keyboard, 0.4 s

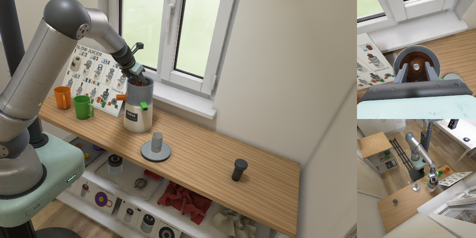R -111 488 1043, 37 79 48, 80 0 -60, 45. Camera 749, 8 54 84, 99 -14 0

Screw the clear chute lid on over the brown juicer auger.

> d16 r25 s36 k2 e4 j2 z3
